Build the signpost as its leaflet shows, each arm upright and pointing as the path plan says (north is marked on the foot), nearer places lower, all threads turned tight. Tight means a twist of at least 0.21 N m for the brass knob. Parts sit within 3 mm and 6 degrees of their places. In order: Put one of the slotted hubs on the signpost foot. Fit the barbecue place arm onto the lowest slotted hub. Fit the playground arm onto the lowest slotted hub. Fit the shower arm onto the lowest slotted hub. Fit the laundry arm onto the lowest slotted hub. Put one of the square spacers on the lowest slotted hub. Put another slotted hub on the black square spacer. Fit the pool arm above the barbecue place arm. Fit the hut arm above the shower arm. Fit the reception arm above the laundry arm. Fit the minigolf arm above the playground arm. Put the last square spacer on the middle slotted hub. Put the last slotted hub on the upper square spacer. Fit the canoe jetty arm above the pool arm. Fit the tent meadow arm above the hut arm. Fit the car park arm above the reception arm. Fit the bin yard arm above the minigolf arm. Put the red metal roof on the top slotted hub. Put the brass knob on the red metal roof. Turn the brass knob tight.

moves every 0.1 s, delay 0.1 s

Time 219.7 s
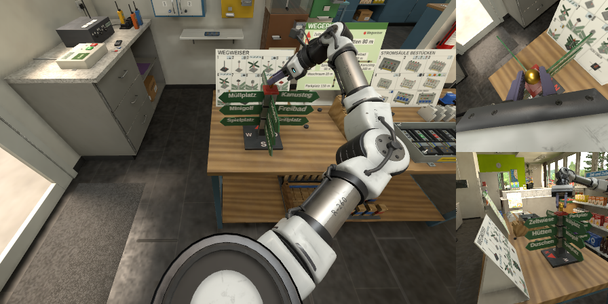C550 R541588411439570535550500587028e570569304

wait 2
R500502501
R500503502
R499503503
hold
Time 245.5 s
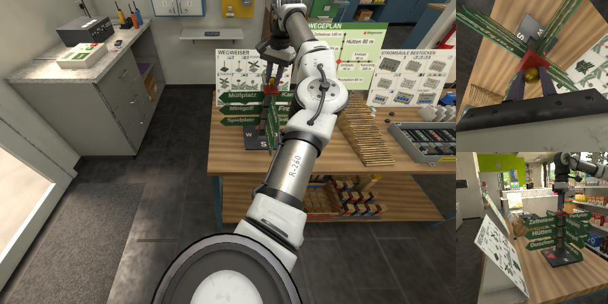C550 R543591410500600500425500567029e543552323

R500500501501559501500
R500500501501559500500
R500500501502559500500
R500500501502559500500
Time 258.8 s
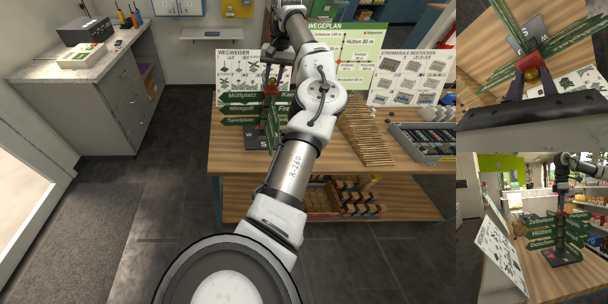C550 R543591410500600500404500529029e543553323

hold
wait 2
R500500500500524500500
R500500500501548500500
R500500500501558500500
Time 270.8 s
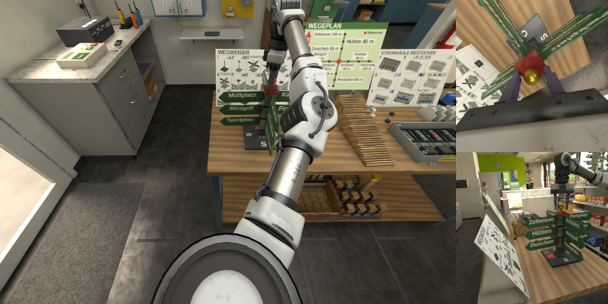C550 R543592410500600500462501407045e543563325

R499494500
R500483500500500500500
R500472499
R500464499
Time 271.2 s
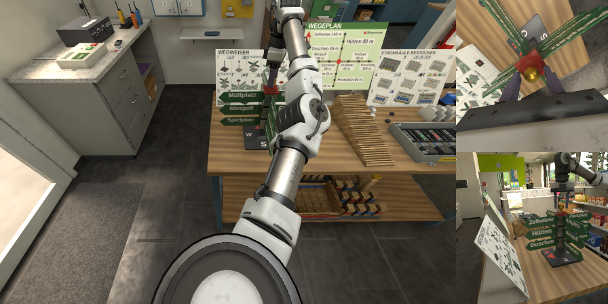C550 R543589411500600500462500407045e541563327

R500461500
R499465500
R498475499e452463504
R499484497500500500500e456472502
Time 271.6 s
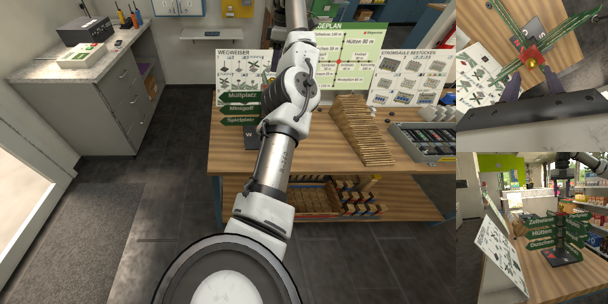C550 R543574411500600500462500407045e529549328

R500491498
R501498499
hold
hold
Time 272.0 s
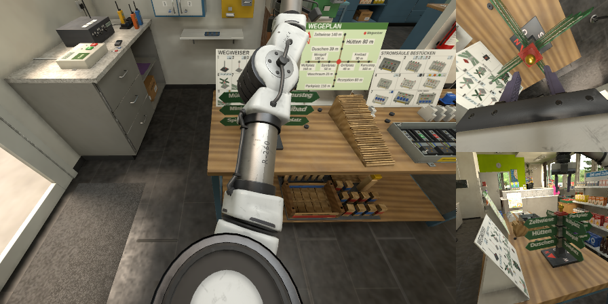C550 R543569410500600500462500407045e519542329

hold
hold
hold
hold
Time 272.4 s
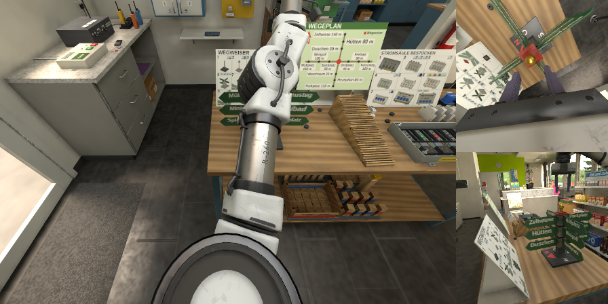C550 R543570410500600500462500407045e519542328

hold
hold
hold
hold
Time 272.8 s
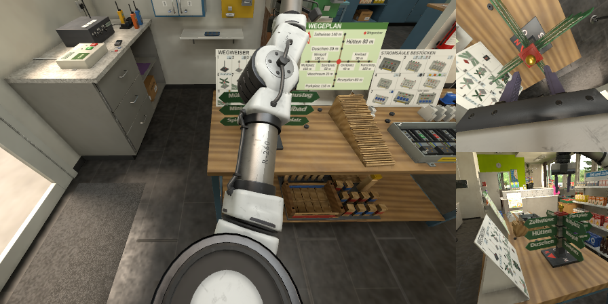C550 R543570410500600500462500407045e519542328

hold
hold
hold
hold
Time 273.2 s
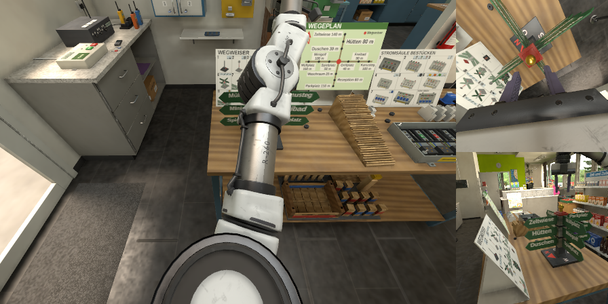C550 R543570410500600500462500407045e519542328

done
